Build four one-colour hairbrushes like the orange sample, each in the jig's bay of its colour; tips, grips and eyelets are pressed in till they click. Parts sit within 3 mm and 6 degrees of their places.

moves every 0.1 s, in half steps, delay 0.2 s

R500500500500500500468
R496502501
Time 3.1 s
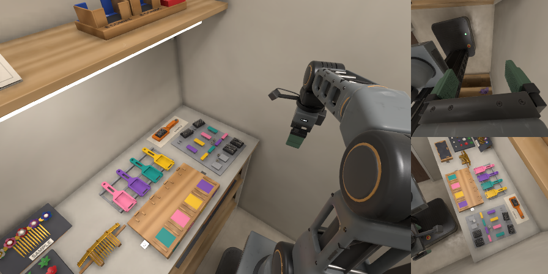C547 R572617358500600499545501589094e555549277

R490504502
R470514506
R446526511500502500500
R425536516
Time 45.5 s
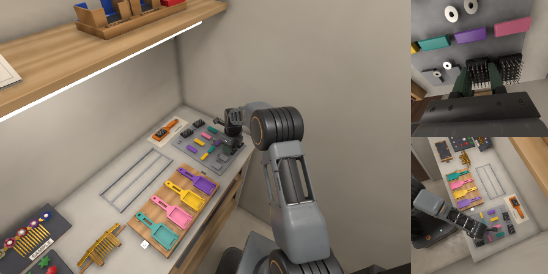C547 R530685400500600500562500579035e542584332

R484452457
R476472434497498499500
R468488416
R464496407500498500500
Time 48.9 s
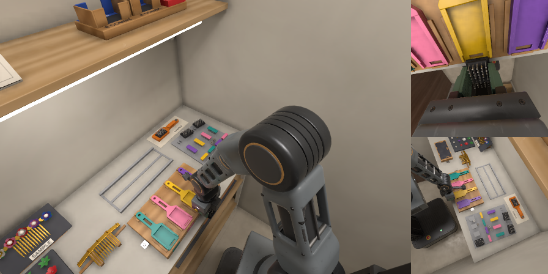C547 R504682326503600498557500582035e529558296

R484502510
R484502510
R488502509
R491502505501500502500
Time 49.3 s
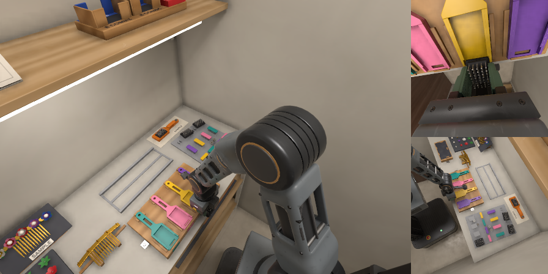C547 R502682328503600498557500582035e528559297

hold
hold
hold
R498502501
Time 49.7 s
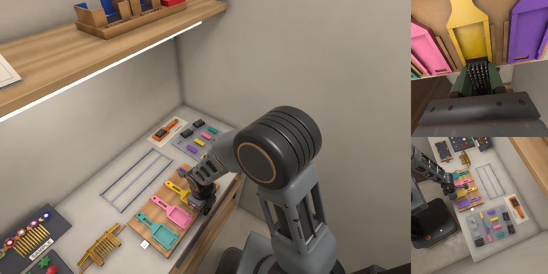C547 R500682329502600499557500582035e527559297

R493502505
R485502512
R476502517501500502500
R469502520
R466500523501500502500
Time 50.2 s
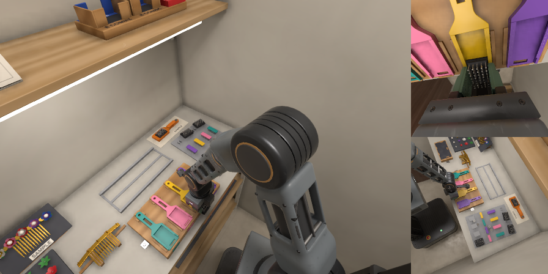C547 R498682330502600499557500582035e526560298

R468500522
R471500519501500502500
R481500513
R490500508503500501500
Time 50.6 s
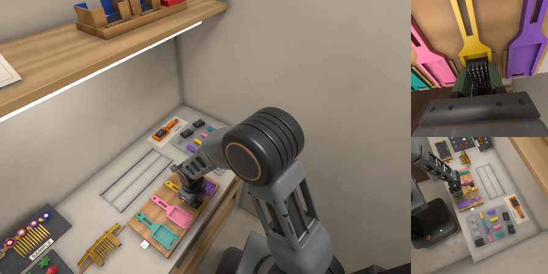C547 R491682335501600499557500582035e523562300

hold
hold
R496500501500500500510
R496500501501500502507
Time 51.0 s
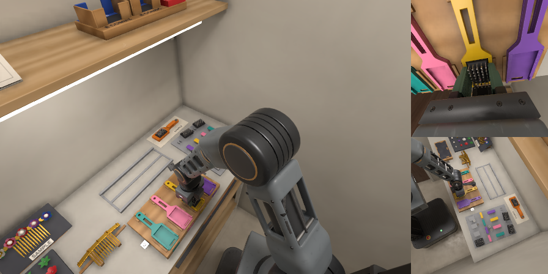C547 R489682336501600500557500582035e522563301

R496500501501500502500
hold
hold
hold
hold
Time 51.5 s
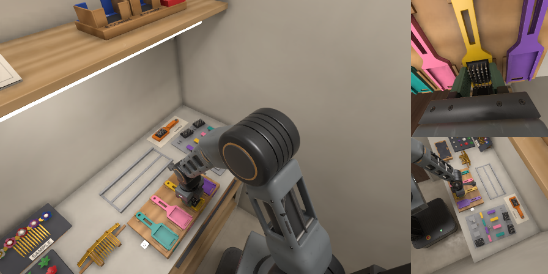C547 R489682336500600500557500582042e522563301

hold
R501490502
R503478501500500500506
R507460508
R513446519
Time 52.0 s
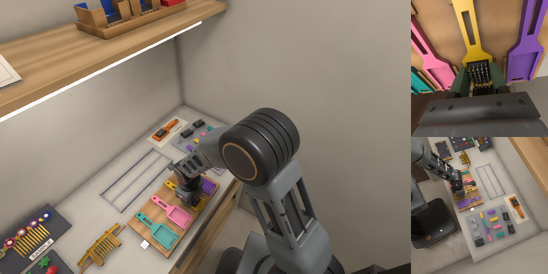C547 R489682336500600500557500582042e523563300

R528454541
R541474560500502500500
R552490575
R557498581499502498500
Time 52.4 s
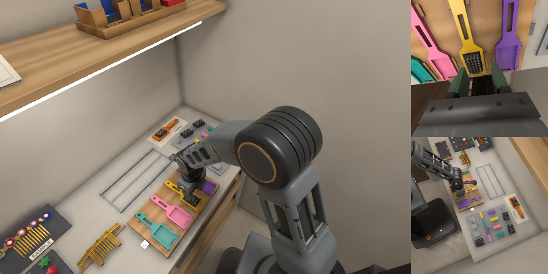C547 R492672341500600500557500582048e528559297

R558500583
R558502585502502499500
R560500585
R560500585502502499500
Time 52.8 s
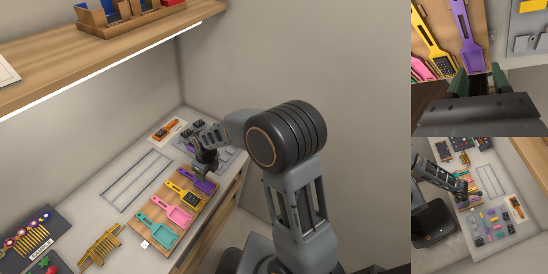C547 R503671358500600499558501581048e533561305

R558500585
R558502585500502500500
R558500585500504500500
R560500585
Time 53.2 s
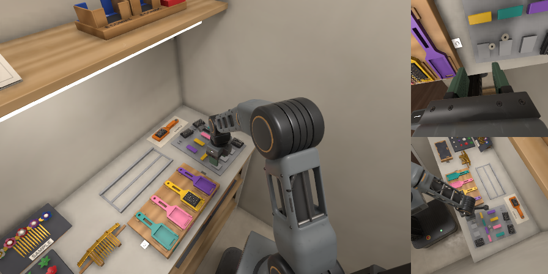C547 R516671376500600500559500581048e537566315

R558500583
R558502583501502497500
R553508577
R545518567502502499500
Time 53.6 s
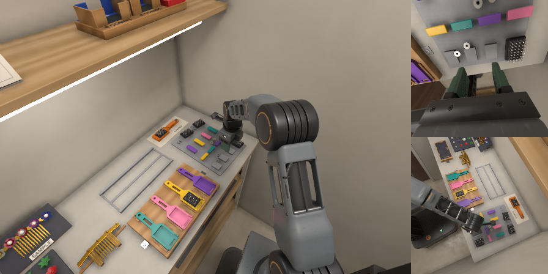C547 R529671395499600499561501580048e542575325

R532532548
R518540527
R506534511
R501520502
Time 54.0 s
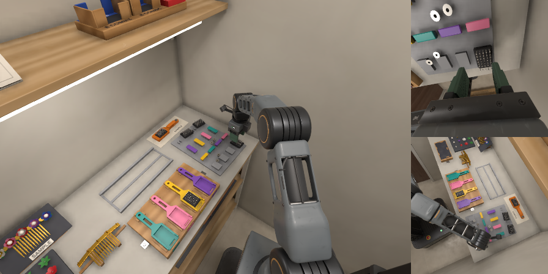C547 R539675409500600500562500579048e546586334

R500508500
hold
hold
hold
